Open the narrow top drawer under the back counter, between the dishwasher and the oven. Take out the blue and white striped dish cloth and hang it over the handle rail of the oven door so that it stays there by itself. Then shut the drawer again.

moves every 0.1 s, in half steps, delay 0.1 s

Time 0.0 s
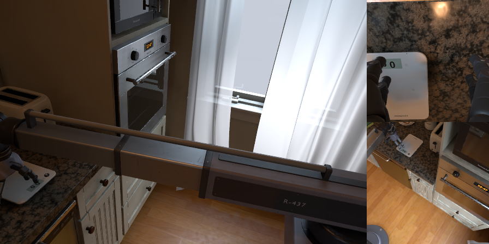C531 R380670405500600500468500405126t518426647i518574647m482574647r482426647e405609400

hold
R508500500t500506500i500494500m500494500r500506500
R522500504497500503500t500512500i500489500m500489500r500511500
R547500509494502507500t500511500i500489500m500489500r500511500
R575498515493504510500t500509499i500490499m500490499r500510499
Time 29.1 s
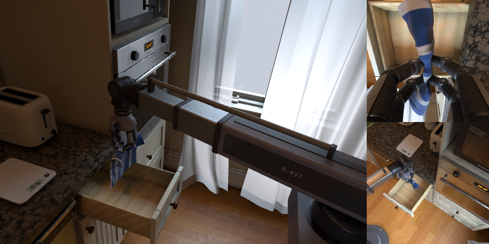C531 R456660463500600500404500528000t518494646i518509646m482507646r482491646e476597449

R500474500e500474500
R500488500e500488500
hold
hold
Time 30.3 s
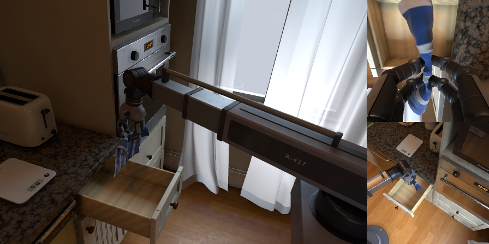C531 R463654475482598505406481528000t518494646i518509646m482507646r482491646e496593457

R551476581512504537500
R553468584514502537500
R553464584514502537500
R547460582512502537500
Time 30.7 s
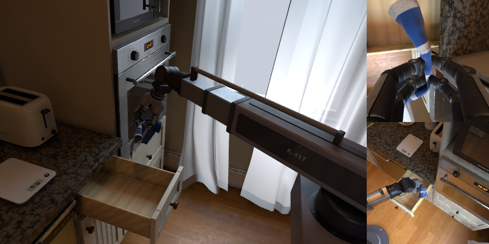C531 R473648493456589514415454527000t518494646i518509647m482507646r482491646e518593466

R541454582512502539500
R533450580514502537500
R531444582514502537500
R527442579512500537500
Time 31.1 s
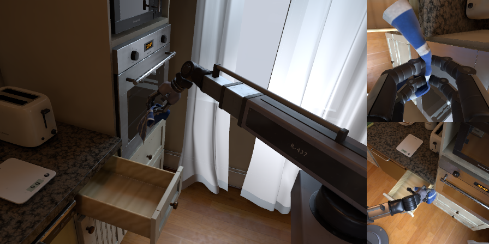C531 R480638510434572522431431523000t518495646i518509647m482507647r482491646e535593477

R526438582514500537500
R526434582514500537500
R525430580512500537500r500540471
R525426580512500539500
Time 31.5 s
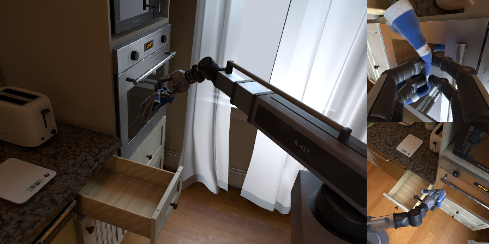C531 R486624528418550527452413515000t518495645i518509647m482507647r482492646e548593490

R523426579512500539500
R523424579514500537500
R523422579514502537500
R523420578512502537500
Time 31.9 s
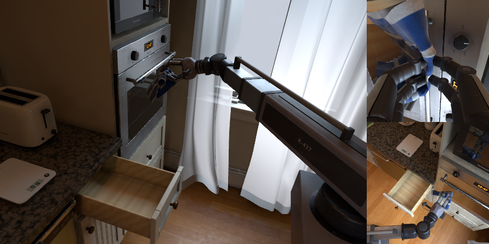C531 R490608545408524530477403507000t518495645i518509647m482507647r482492646e556593504

R523420578512500539500
R521420579512500537500
R522422577512500537500t500527482
R518424574512500537500
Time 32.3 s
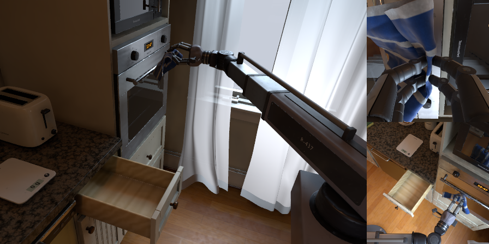C531 R495591562405496532503400499000t518496645i518510647m482507647r482492645e561593520

R509432569510500532500
R494444563509500527500
R467466549506500516500r500539472
R443486538
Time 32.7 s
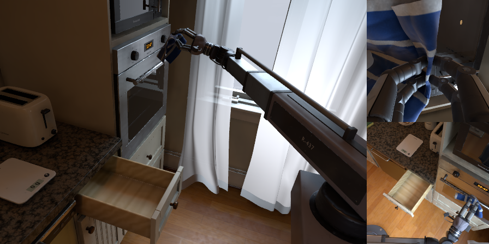C531 R496578576408475531524403492000t518496645i518509647m482507647r482492645e558593534

R430498528
R426504525499500498500
R426508525
R431512522497500495500
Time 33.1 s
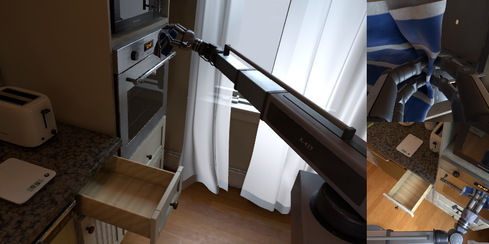C531 R482577582408474531524403492000t518496645i518509647m482507647r482492645e544593540

R447522516497500489500
R466534511494500484500
R482548505492500477500
R495556503491500474500
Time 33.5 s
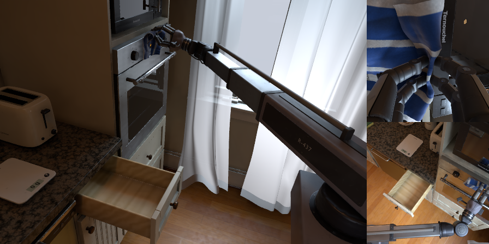C531 R472583585406483531516401495000t518496645i518509647m482507647r482492645e538593542

R500560500491500473500
R500562500489500472500
R500562500489500472500
R500560500491500473500
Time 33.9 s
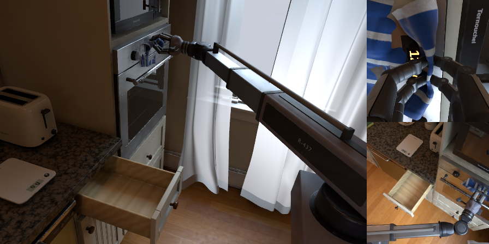C531 R471596585405504532496400502000t518496645i518510647m482507647r482492645e538593542

R507552498493500475500
R514544496493500479500
R527530491496500486500
R537520488496500491500
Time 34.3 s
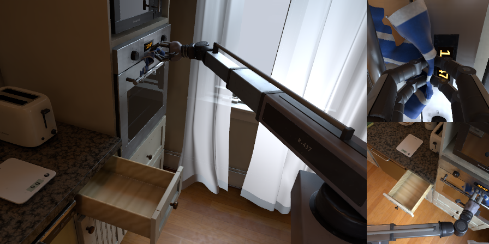C531 R473606585407521531480402507000t518496645i518510647m482507647r482492645e540593542

R539516486498500493500
R537516488498500493500
R532524489497500489500
R527530491494500486500
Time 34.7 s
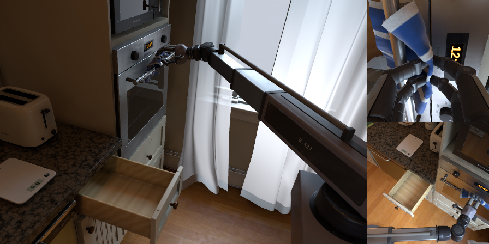C531 R481610582409527531474404508000t518496645i518510647m482507647r482492645e546593539

R518536495492500483500
R511540497493500479500
R505544497494500477500
R501540498493500479500
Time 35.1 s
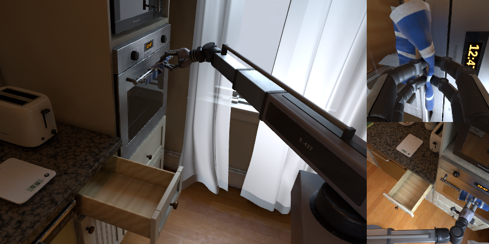C531 R485618581413540529462408513000t518496645i518510647m482507647r482492645e546593539

R500532500494500484500
R499520502497500489500
R500512500497500495500
hold
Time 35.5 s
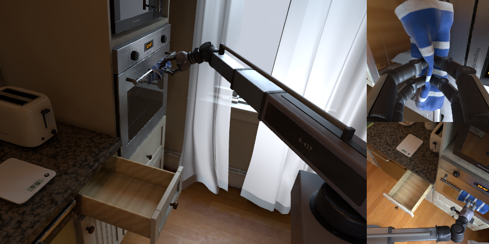C531 R485624581418550528453413515000t518496645i518510647m482507647r482492645e544593540

hold
hold
hold
hold
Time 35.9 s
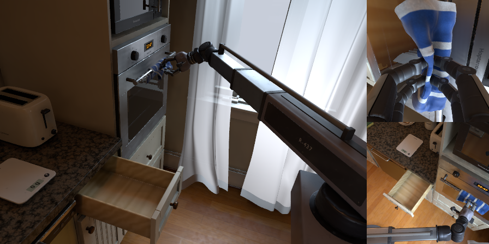C531 R485624580418550527452413516000t518496645i518510647m482507647r482492645e544593540

hold
hold
Rt501525484i500459470m500460470r500538473
Rt501513491i500472482m500474483r500525485
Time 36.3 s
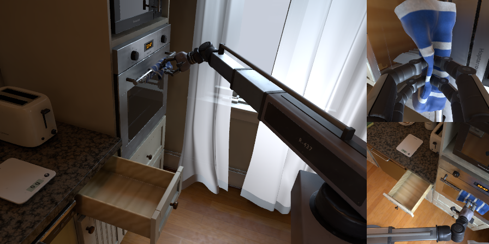C531 R485624580418550527452413516000t518496645i518510647m482507647r482492645e544593540

Rt501493499i500497495m500500496r500501497
Rt501482502i500512499m500515500r500486501
Rt500480503i500516501m500517501r500483502
Rm500515502
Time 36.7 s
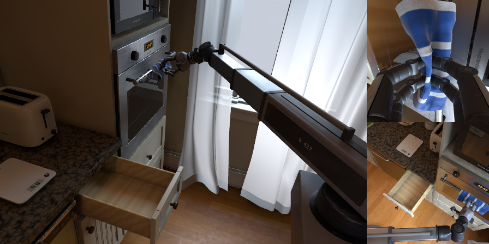C531 R485624580418550527452413516013t519484645i518513645m482514645r482486645e544593540

Rt500496501i500507501m500506501r500494501
Ri500501500m500501500r500499500
hold
hold
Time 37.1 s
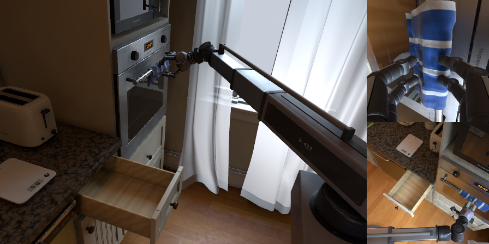C531 R485624580418550527452413516031t519476647i518523647m482523647r482476647e544593540

hold
hold
hold
hold
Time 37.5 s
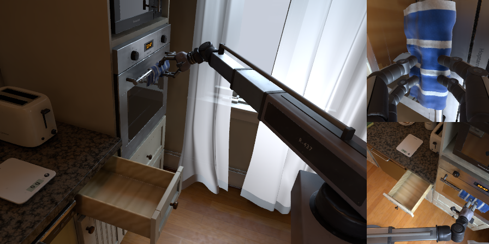C531 R485624580418550527452413516030t519477647i518523647m482523647r482477647e544593540

R502500501
R509500498
R521500493
R537500488
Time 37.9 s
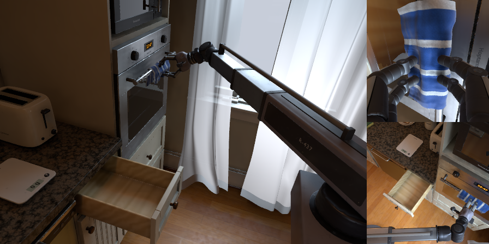C531 R487624580418550527453413516030t519477647i518523647m482523647r482477647e546593539

R549500481
R557502475502498499500
R557502469502494499500
R549504452507490496500
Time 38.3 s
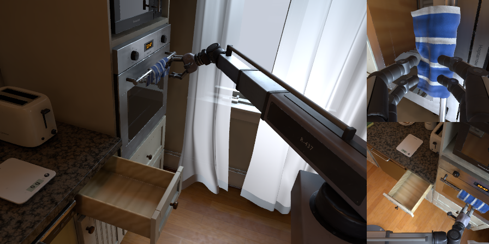C531 R497624576418550527452414515030t519477647i518523647m482523647r482477647e556593534

R540504432512484495500
R533506414515476492500
R528510404517470490500
R524512401520470489500
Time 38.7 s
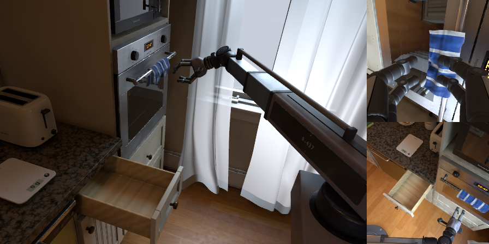C531 R505625561417552520447415500030t519477647i518523647m482523647r482477647e563593522

R523512398520470489500
R522512400520470489500
R522514400520468489500
R523516398520468489500
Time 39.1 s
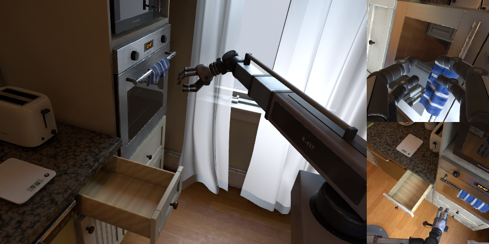C531 R511628539418556510443421476030t519477647i518523647m482523647r482477647e567593507

R523516398518470488500
R524518396518470488500
R522516400520470489500
R522518400520468489500
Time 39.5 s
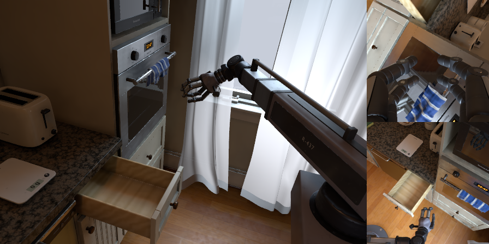C531 R516631517421562501445431453030t519477647i518523647m482523647r482477647e570593491

R524518396520468489500
R522518400518470488500
R524520396520470489500
R523520398520468489500
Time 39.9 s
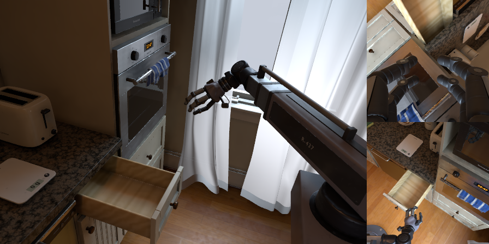C531 R521635496427568493453443432030t519477647i518523647m482523647r482477647e572593473

R522518400518470488500
R521518406517472490500
R519516420515476492500
R514512444510482493500
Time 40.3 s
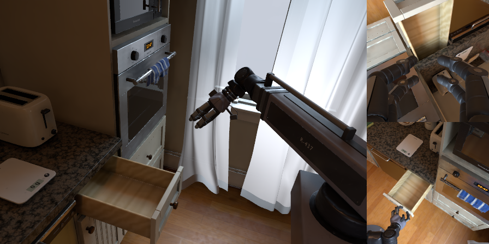C531 R526639475434574489466457416030t519477647i518523647m482523647r482477647e574593457

R508508465506488495500
hold
hold
R500500500
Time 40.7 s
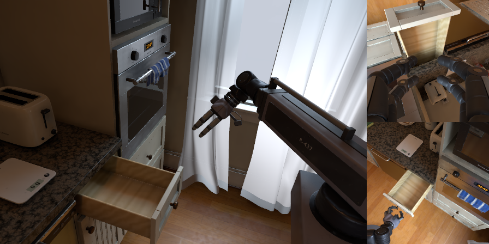C531 R527640469437577487471461413030t519477647i518523647m482523647r482477647e573593453

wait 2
R499506502
R499514502e500514500
R500522500e501524498
R500530500e501530498
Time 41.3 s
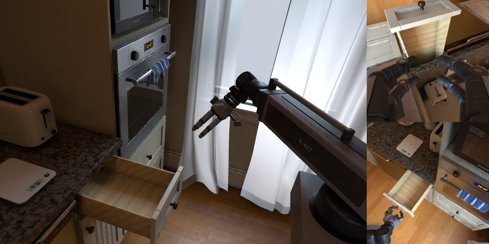C531 R527642469437577487471461413030t519477647i518523647m482523647r482477647e573596453

R500538500e501538498
R500548500e499542498
R500554500e497546497
R500556500e495546496
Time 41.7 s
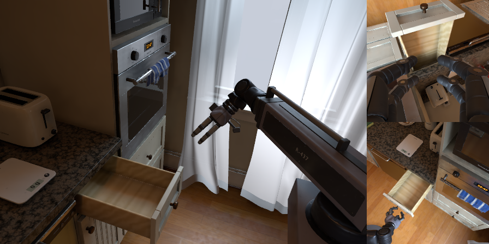C531 R527651469438577487471461413030t519477647i518523647m482523647r482477647e573604453

R500556500501500502500e497546497
R500556500e499546498
R500552500e500544500
R500554500e498546501
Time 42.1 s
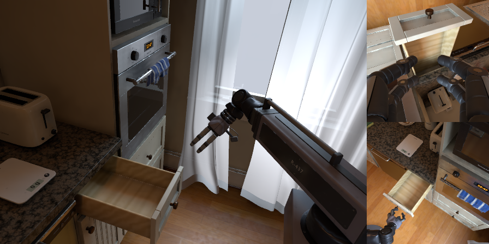C531 R527661469438578488470462412030t519477647i518523647m482523647r482477647e573614452

R500554500e500546500
R500552500e500544500
R500554500e499546502
R500554500e500544500
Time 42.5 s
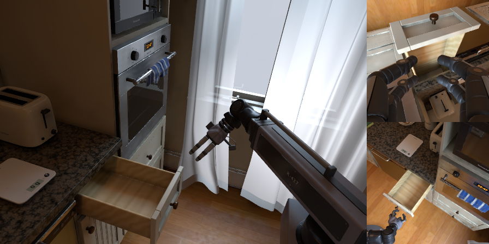C531 R527671469438578488470462412030t519477647i518523647m482523647r482477647e573624453

R500554500e500546500
R500554500e500546500
R502554501e500546500
R500554500e500546500
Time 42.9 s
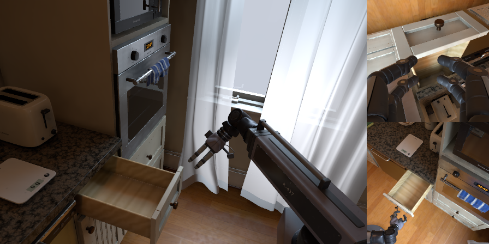C531 R527681469438578488470462412030t519477647i518523647m482523647r482477647e573634453

R500552500e500546500
R500552500e500546500
R500554500e500546500
R500554500e498546499
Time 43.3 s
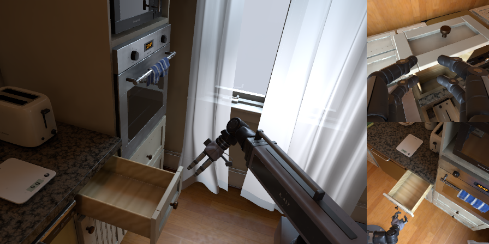C531 R527691469438578488470462412030t519477647i518523647m482523647r482477647e573645453

R500554500e498546499
R500552500e500544500
R500552500e500546500
R500554500e500544500
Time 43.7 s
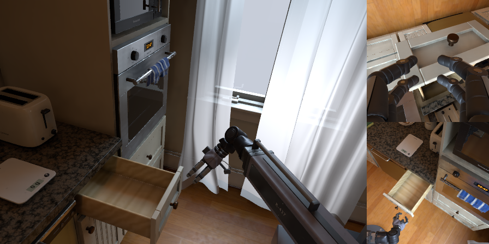C531 R527701469438578488470462412030t519477647i518523647m482523647r482477647e573654453

R500554500e500546500
R500550500e500544500
R500544500e504546501
R500536500e506540502
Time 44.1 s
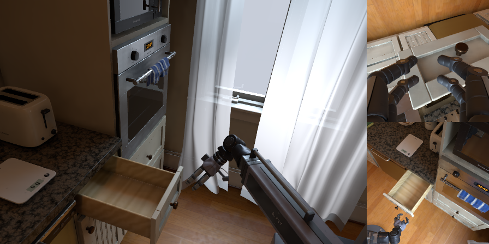C531 R527711469438577488470462412030t519477647i518523647m482523647r482477647e573665453

R500522500e502526501
R500510500e500512500
hold
hold
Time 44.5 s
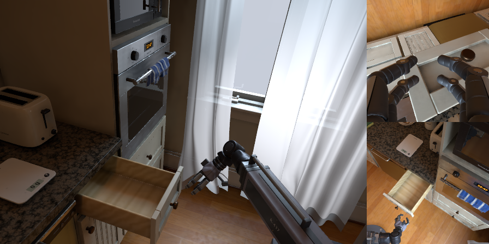C531 R527715469437577487471461412030t519477647i518523647m482523647r482477647e574668453

R495500503
R486500504
R473500509
R461500514
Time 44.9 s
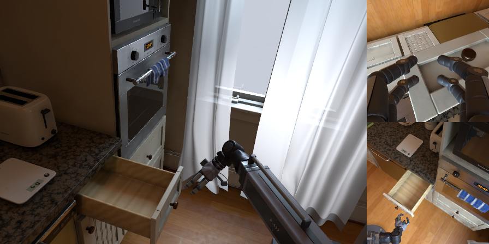C531 R525715469437577487471462412030t519477647i518523647m482523647r482477647e571668454

R444500519
R431500524
R417500528
R408500532
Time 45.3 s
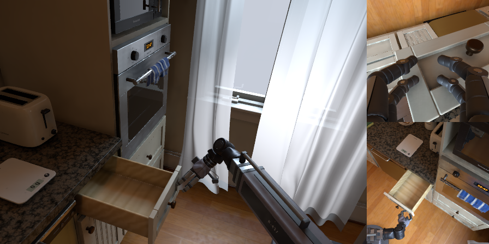C531 R513715473437577487471462412030t519477647i518523647m482523646r482477646e560668459

R401500532
R401500532
R401500532
R403500533r500501501
